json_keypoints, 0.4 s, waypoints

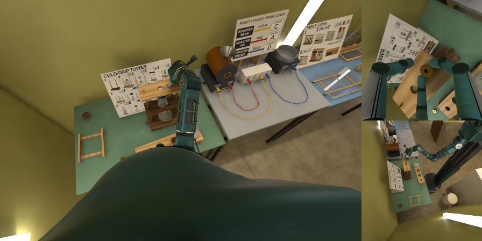R 639 -131 1062, 54 5 -84, -84 -6 -54, 36, tips 0 -27 152, 23 13 152, -23 13 152. Base. Camera 93 -16 1661, 46 -12 -88, -25 -97 0
{"arm": {"points": [574.4, -136.4, 1163.2, 662.4, -129.0, 1077.2, 615.1, -132.5, 1046.9], "thumb": [0.0, -26.8, 152.0], "index": [22.7, 13.1, 151.9], "middle": [-22.7, 13.1, 152.0]}, "base": [0.0, 0.0, 0.000]}

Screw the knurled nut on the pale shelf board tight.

{"arm": {"points": [574.1, -136.5, 1188.2, 665.8, -128.9, 1104.7, 611.8, -132.9, 1069.8], "thumb": [0.0, -30.3, 152.8], "index": [26.7, 15.1, 152.5], "middle": [-26.7, 15.1, 152.6]}, "base": [0.2, 0.0, 0.001]}
